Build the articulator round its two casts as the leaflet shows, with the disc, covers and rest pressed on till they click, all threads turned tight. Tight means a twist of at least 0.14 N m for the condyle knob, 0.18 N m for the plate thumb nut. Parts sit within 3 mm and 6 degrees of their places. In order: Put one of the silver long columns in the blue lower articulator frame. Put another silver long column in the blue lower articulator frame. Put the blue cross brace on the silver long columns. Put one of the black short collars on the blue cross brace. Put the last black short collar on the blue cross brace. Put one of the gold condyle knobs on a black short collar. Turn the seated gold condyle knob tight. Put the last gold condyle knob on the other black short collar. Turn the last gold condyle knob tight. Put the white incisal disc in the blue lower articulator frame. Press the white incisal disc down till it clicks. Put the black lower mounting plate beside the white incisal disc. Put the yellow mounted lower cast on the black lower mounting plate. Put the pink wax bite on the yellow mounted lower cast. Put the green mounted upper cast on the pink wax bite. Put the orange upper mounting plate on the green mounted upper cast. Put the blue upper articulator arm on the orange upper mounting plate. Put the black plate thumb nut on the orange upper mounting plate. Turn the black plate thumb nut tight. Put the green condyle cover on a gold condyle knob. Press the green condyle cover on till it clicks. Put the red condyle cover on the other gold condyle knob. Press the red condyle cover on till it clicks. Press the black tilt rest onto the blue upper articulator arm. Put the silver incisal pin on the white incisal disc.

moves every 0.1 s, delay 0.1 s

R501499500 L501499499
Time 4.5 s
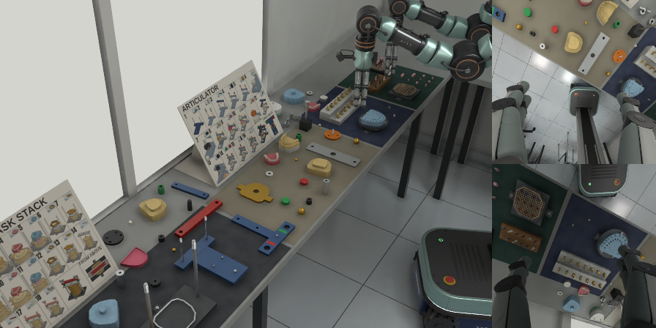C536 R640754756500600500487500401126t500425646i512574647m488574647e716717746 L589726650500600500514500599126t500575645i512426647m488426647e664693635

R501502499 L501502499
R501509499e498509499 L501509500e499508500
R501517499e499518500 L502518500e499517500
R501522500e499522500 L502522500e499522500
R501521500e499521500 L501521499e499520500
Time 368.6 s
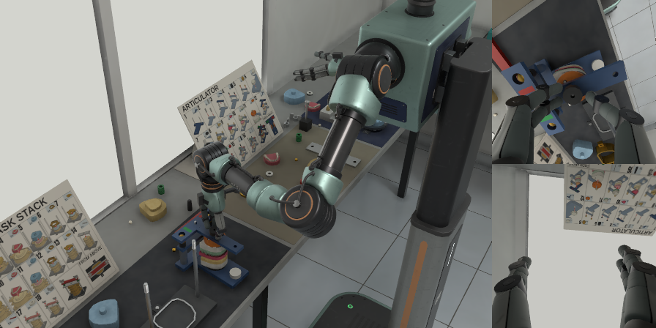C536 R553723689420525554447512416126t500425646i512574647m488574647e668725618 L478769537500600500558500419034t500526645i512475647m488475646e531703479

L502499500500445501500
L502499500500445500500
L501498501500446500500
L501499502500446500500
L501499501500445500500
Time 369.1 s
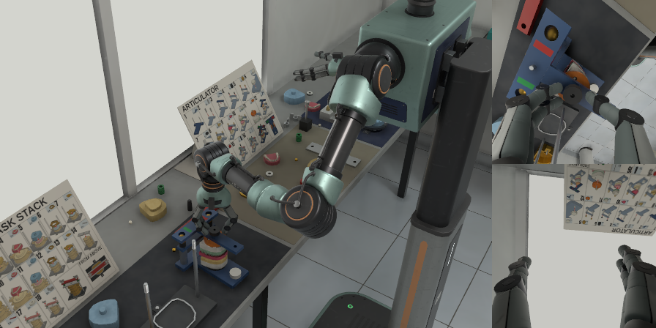C536 R553723689420525554447512416126t500425646i512574647m488574647e668725618 L478768538500600500600500506034t500526645i512475647m488475646e531704479

L501499500500446500500
L500499500500447500500t500496500i500504500m500503500
L501499501500455500500i500505500m500504500
L501499501500467501500t500496500i500505500
L501499500500482501500t500496500i500505500m500504500
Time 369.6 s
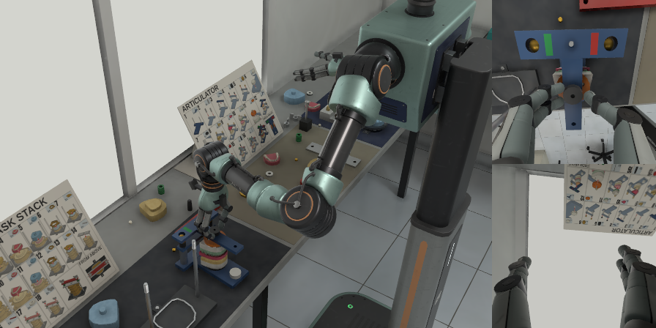C536 R553723689420525554447512416126t500425646i512574647m488574647e668725618 L478768538500600500561500579026t500522645i512479647m488478646e531704480

L501499500t500496500i500505500m500504500
Lt500496500i500505500m500504500
Lt500494498i500505498m500504499
Lt500479491i500516493m500515494
L501502500t500467481i500526487m500526488
L501504500500502500500t500465478i500529485m500528486
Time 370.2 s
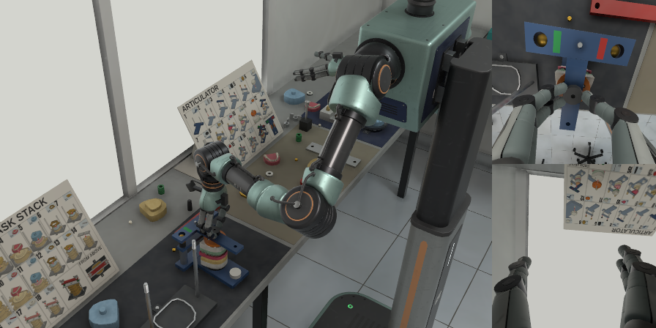C536 R553723689420525554447512416126t500425646i512574647m488574647e668725618 L478769538500600500557500582019t500518645i512483646m488481646e532704480

L501503500500508500500t500465479i500529486m500529487
L501503500500516500500t500466480
L501503499500531499500t500467480
L501503499500547499500
L501502499500554500500
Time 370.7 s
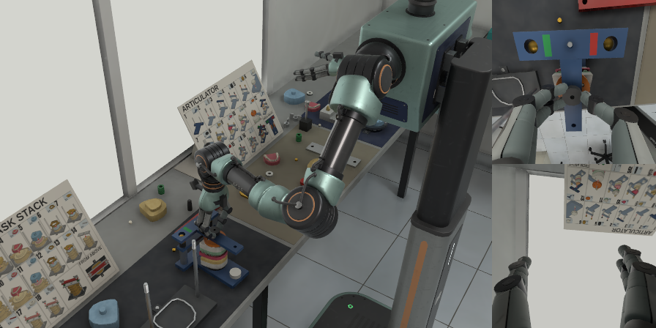C536 R553723689420524554447512416126t500425646i512574647m488574647e668724618 L478769538500600500581500558017t500517644i512483646m488482645e532705480

L501502499500556500500
L501503498500556499500
L501503498500556499500
L501502499500557499500
L500502499500555500500
